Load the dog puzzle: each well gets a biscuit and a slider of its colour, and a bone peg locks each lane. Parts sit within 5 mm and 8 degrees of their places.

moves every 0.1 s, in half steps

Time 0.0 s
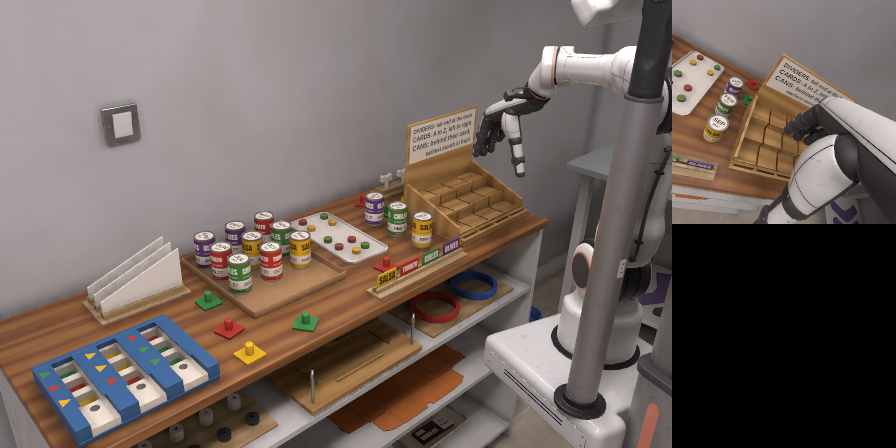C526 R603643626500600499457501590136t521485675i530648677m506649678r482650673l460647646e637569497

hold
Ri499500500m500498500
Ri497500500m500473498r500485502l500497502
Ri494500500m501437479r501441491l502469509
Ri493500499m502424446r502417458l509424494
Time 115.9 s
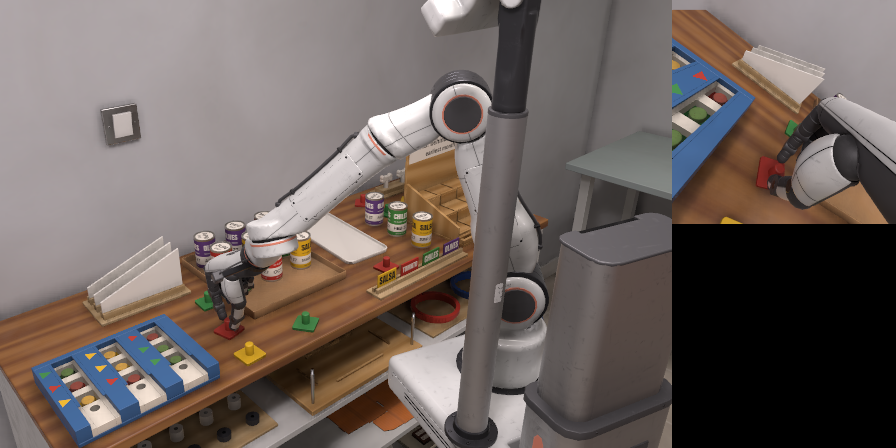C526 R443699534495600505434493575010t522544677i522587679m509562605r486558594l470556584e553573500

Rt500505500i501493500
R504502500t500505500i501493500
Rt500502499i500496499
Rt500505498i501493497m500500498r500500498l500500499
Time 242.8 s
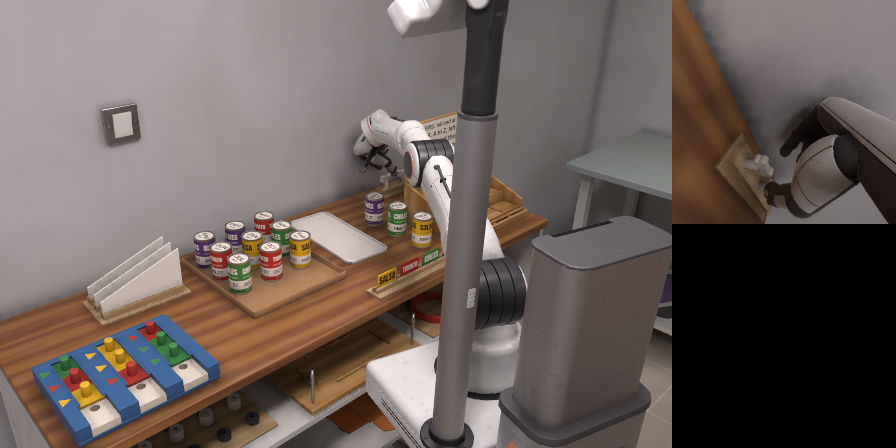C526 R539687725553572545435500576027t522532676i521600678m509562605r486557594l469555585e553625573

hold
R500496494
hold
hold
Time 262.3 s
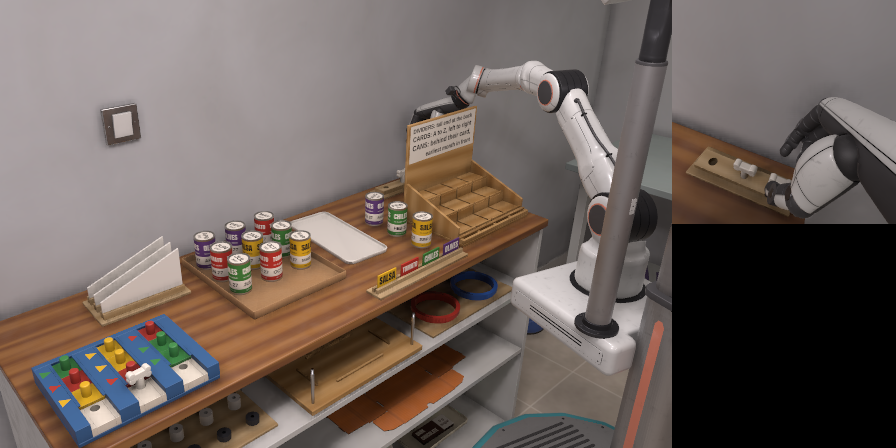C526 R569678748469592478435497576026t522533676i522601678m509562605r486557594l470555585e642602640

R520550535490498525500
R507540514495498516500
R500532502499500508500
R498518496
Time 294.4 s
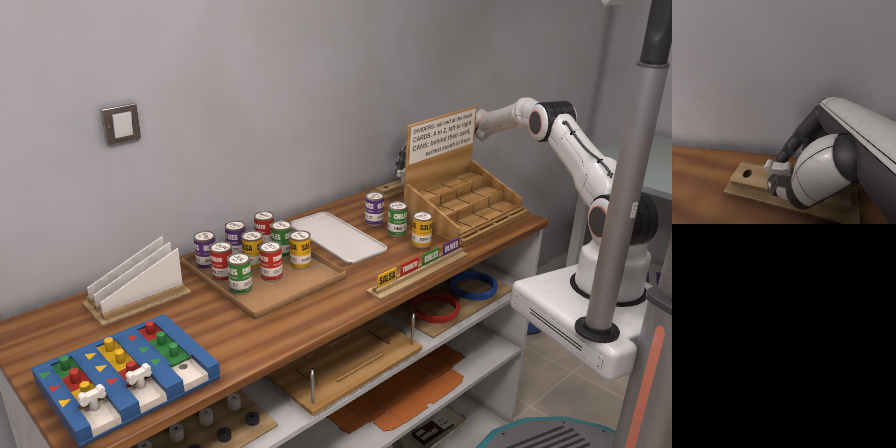C526 R556693739441567455435493576007t521545677i523584679m509562605r486557594l470555585e642624649

R500502498t500505500i501492500
Rt500505500i501492500
Rt500501500i500496499
Rt500504498i501494497m500500499r500500499l500500499
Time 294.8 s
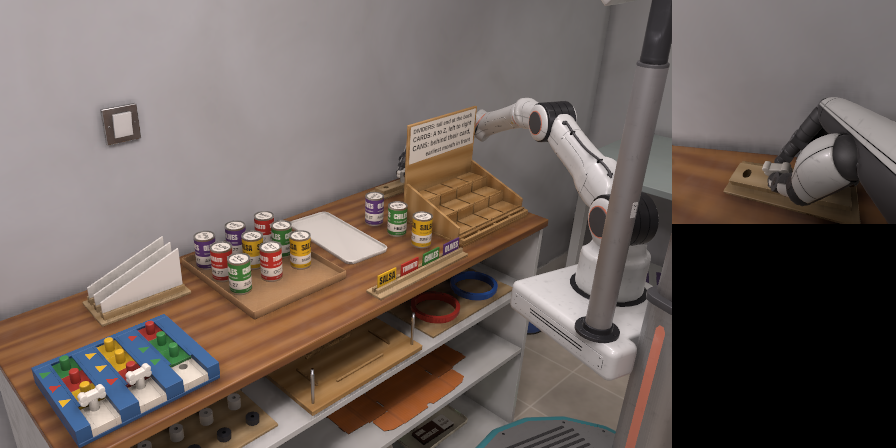C526 R556693739440567455435493576002t522546677i523577679m509562605r486557594l470555585e642624649

Rt500509497i501491496m500500496r500500496l500501497
R502500498t501513496i502490495m500499495l501500496
Rm500500495r500500496l501501496
Rm500500495r500500496l501501496
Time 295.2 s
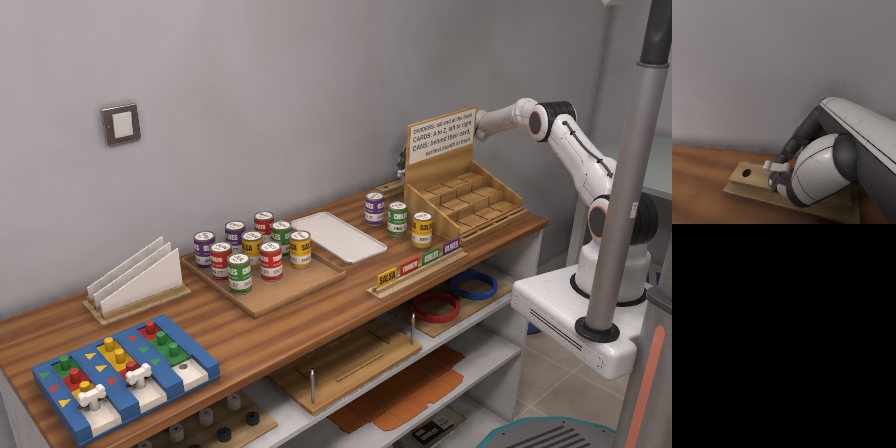C526 R556694739441567455435493576001t522548676i523578678m509562599r486557589l470556580e642624649

R500496498t501510498m500500496r500500496
R500494498m500500496r499501496l500501497
R502490498m500500496r499501496l500501497
R502484498
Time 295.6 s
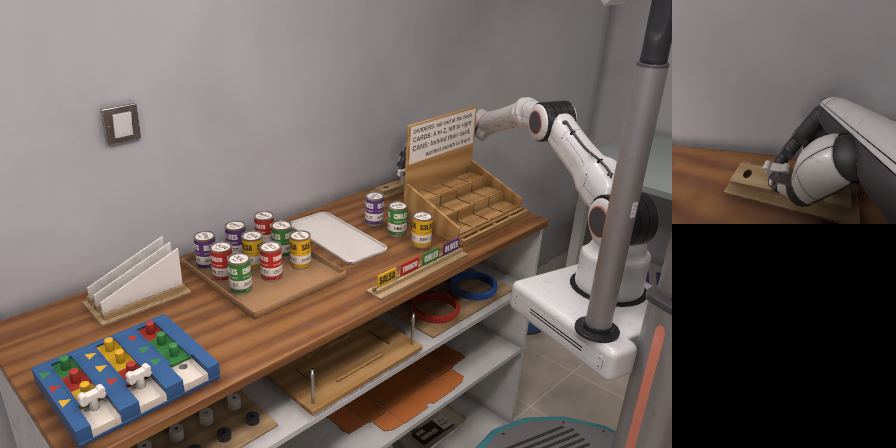C526 R556692739441567455435493576001t522547677i523578678m509562594r486558584l470558576e642624649

R502476498i501490497m500500496r500501496l500501497
R500472498
R500472498t501511497m500501497l500501497
R500476498m500502498r500502498
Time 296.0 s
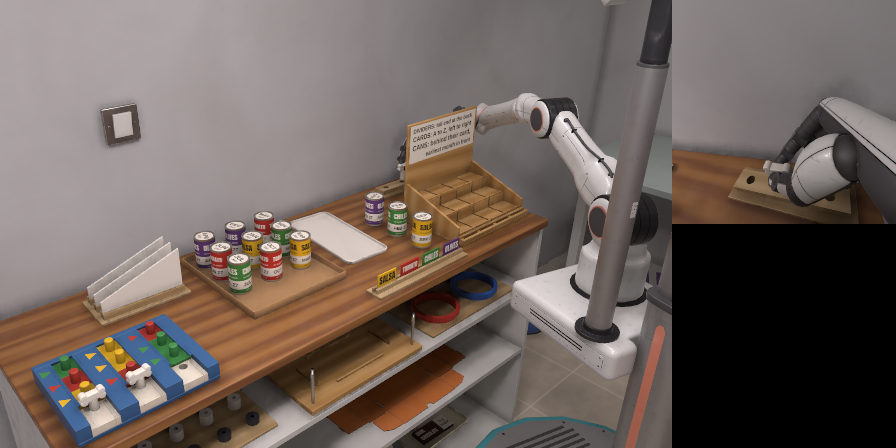C526 R556687739441567455435493576001t522548677i523578679m509563591r486559581l469559573e642621648

R502486498
R502494498
hold
hold
R506484498
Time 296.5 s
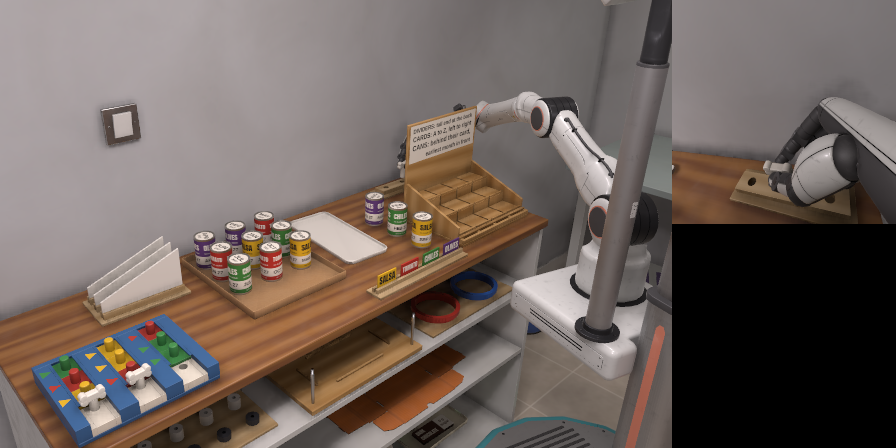C526 R556686739441567455435493576002t522548677i523578679m509564590r486560580l469559572e642621648

R510468497
R516444495502500498500
R517426489504498498500
R516398475506498496500
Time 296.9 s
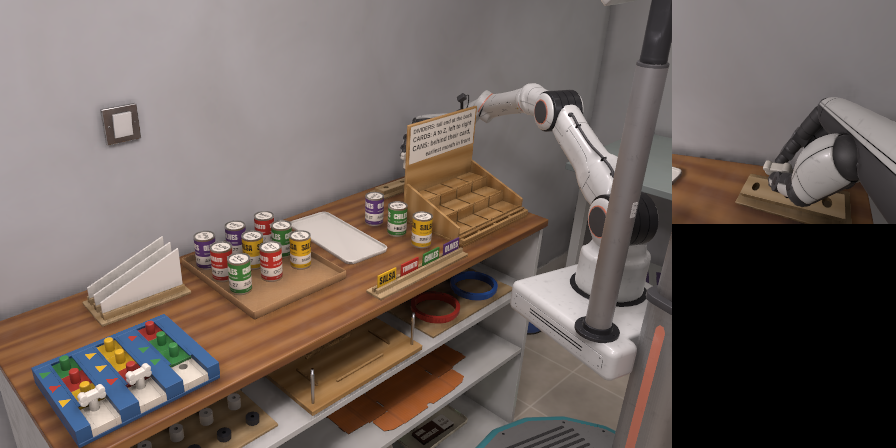C526 R559676738441568456435493575002t521548677i523578679m509564590r486560580l469559572e644615645

R511378457506498496500
R494372434506498496500
R478384415506498494500
R461396396506498494500
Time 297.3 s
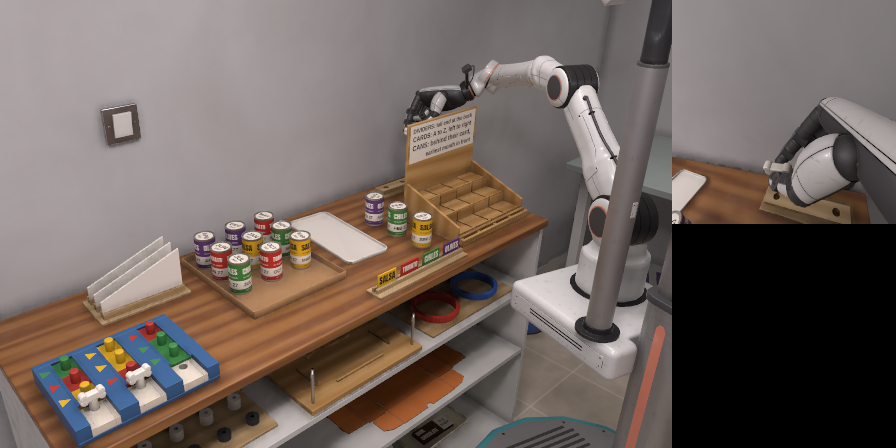C526 R559654728443571458435491575002t521548677i523578679m509564590r486560580l469559572e645594631

R450410387506498494500
R442430384504496494500
R438440380504496496500
R434452376504498496500
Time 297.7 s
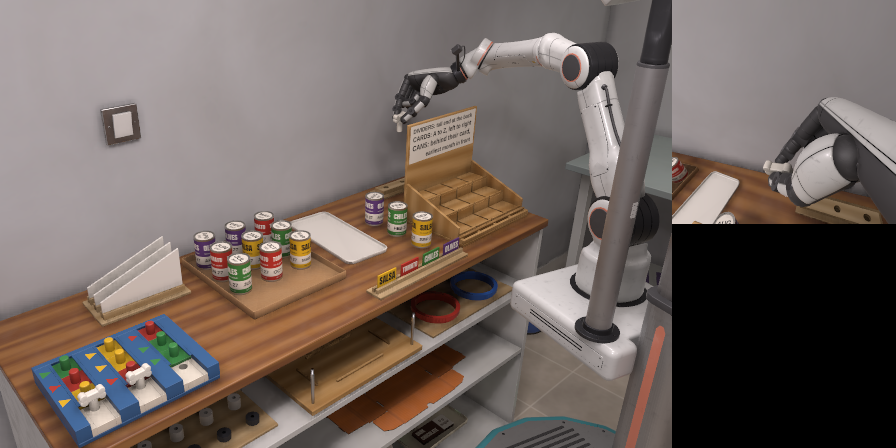C526 R546635701446575461434491574002t521548677i523578679m509564590r486560580l469559572e645579609

R430458374504498496500
R427466373504498496500
R428470375502498496500
R428476376502498496500
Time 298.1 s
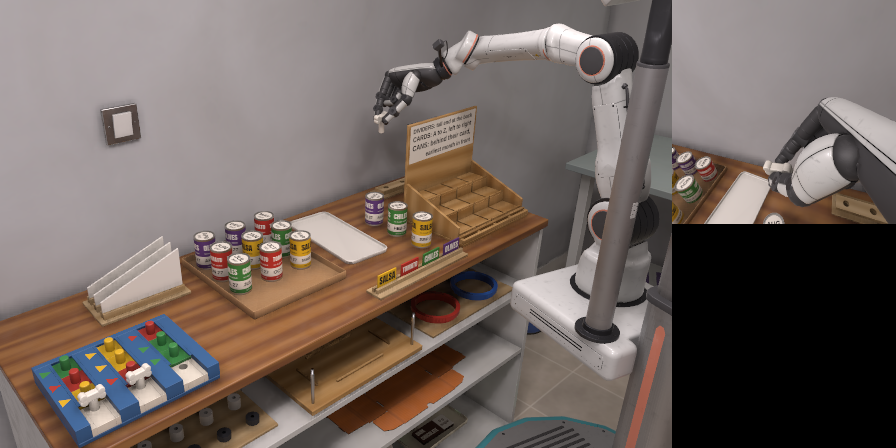C526 R530627673449578463433491574002t521548677i523578679m509564590r486560580l469559572e647572591

R428482378502498496500
R426484375
R424486375500498498500
R424490375
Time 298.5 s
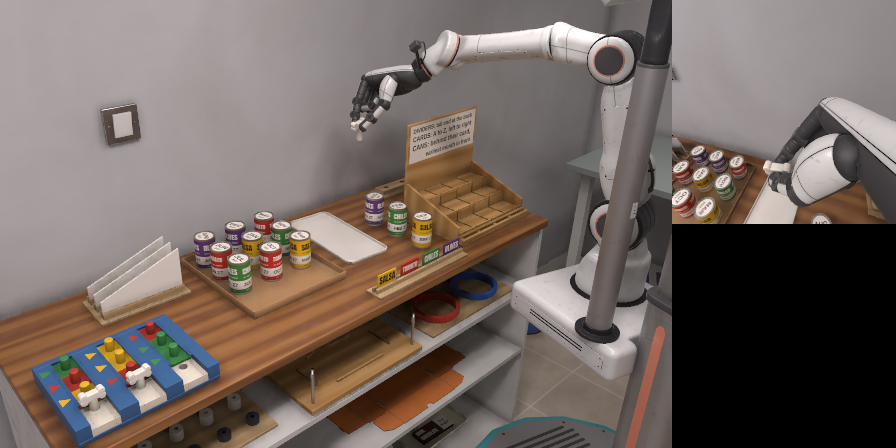C526 R514625646452580463432493573002t521548677i523578679m509564590r486560580l469559572e648569581

R426494381498500498500
R426496377498500498500
R424500377
R424502377498498500500
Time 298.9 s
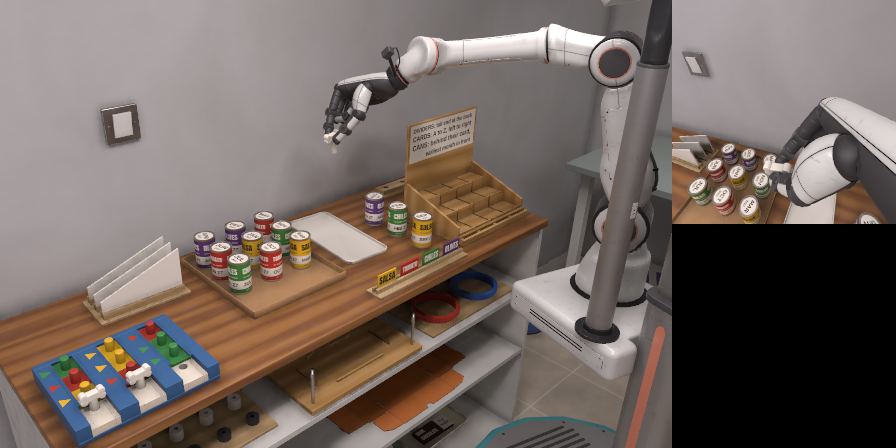C526 R497625620454581463432494573002t521548677i523578679m509564590r486560580l469559572e645569577

R426506379496498500500
R428510380494500500500
R426512377
R426514377496500502500
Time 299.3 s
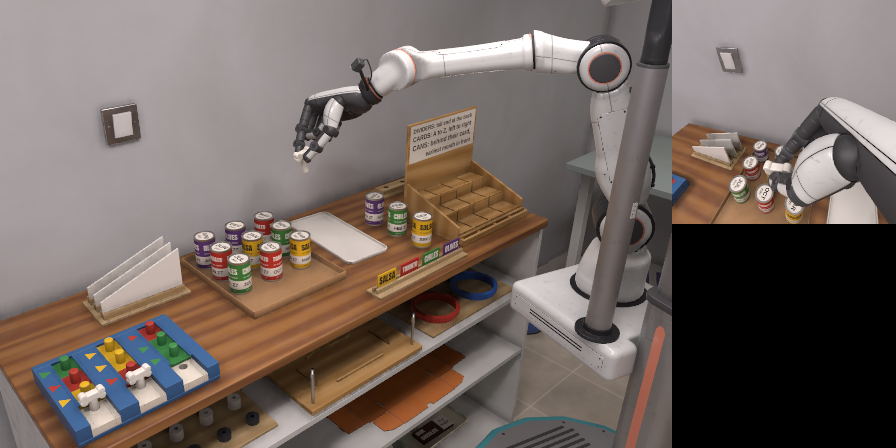C526 R480627593455580461431497573002t521548677i523578679m509564590r486560580l469559572e636571575

R426516377494500502500
R428520380494500502500
R428524382494500504500
R428530382492500505500
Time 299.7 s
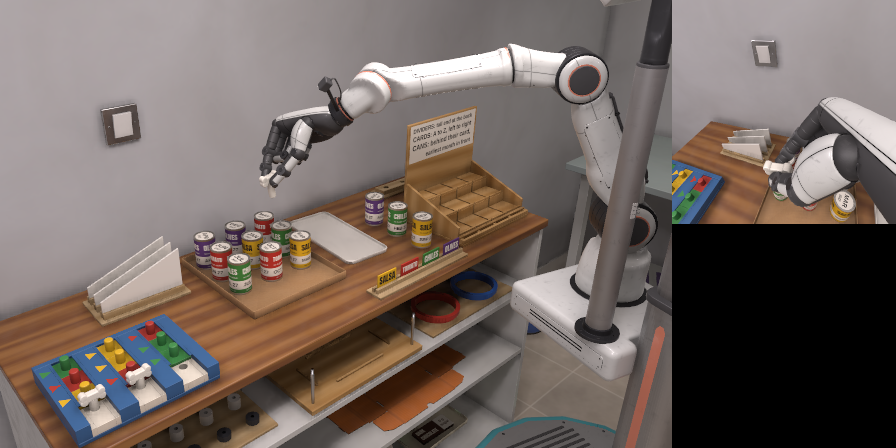C526 R466631569455579459431498573002t521548677i523578679m509564590r486560580l469559572e622577570

R430534382492500505500
R430540382492502505500
R432544384492502505500
R434550386492500505500
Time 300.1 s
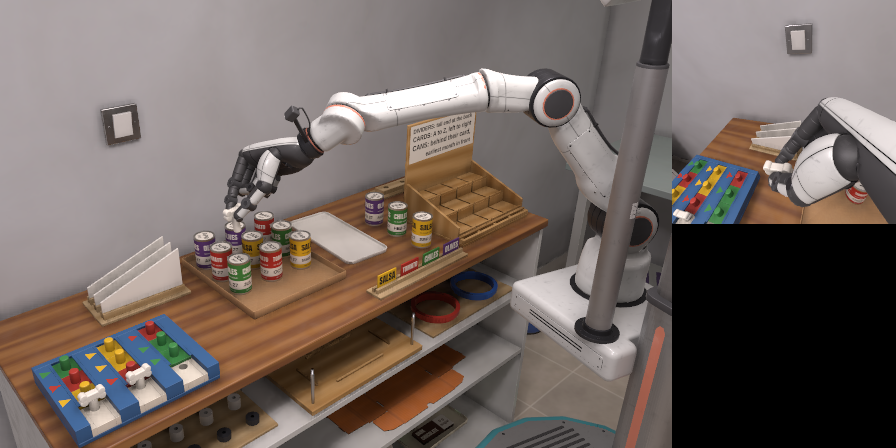C526 R450639543453577456432500573002t521548677i523578679m509564590r486560580l469559572e607587561

R436556388492500507500
R439566390492502507500
R445576393492502507500
R451592401493502509500
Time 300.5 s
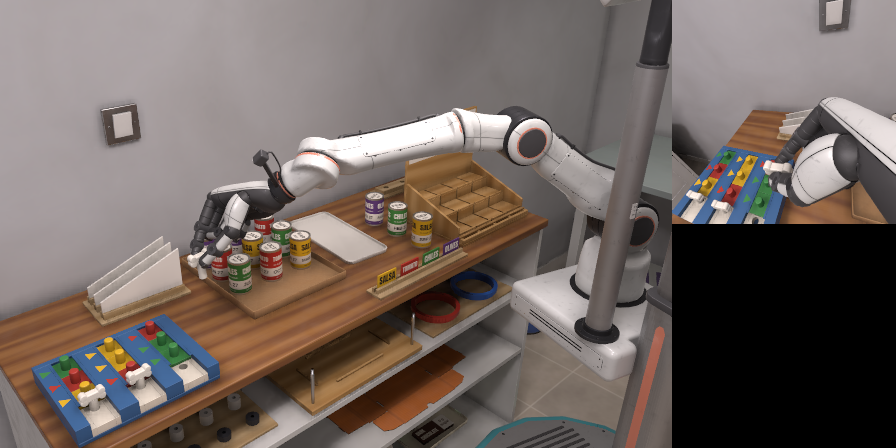C526 R435654515451573452432502573002t521548677i523578679m509564590r486560580l469559572e592604550

R460602412493502509500
R473604432492502507500
R485592455492502507500
R494572476
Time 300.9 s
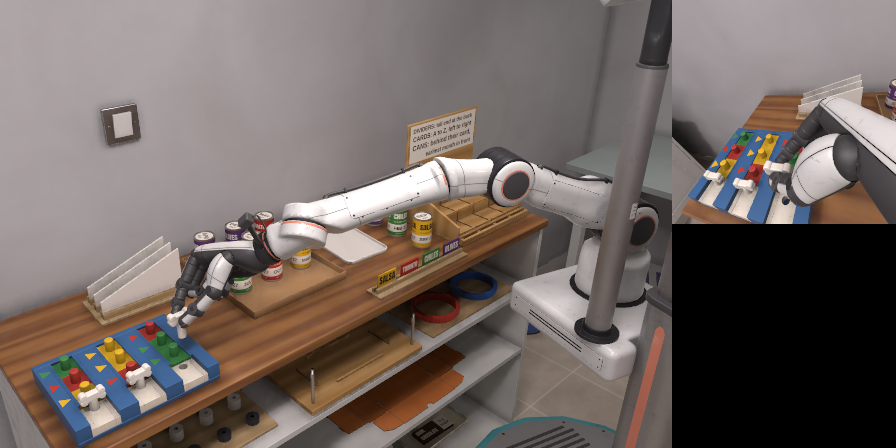C526 R428676498448569450432502574002t521548677i523578679m509564590r486560580l469559572e585621542

R501554490496500502500
R504540498498500502500
R504528500
R502514500
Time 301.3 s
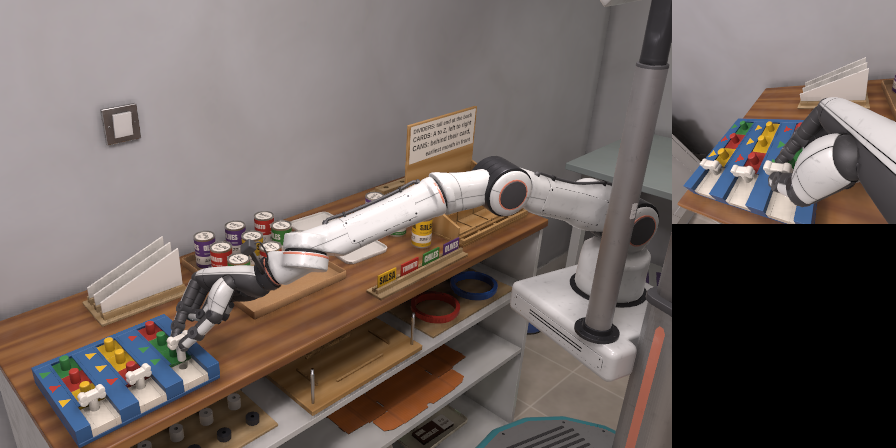C526 R428685496447567449432502574002t521548677i523578679m509564590r486560580l469559572e584624541

R502502502
hold
hold
hold
hold
